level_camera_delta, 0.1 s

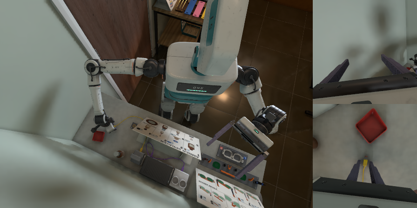R -358 1133 204, 0 100 0, -56 0 83, 34. L 228 596 -11, -79 7 -61, -60 12 79, 128. Base. Camera 1151, -3 95 32, 100 3 0

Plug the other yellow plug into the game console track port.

R500503501500500500500 L500500500
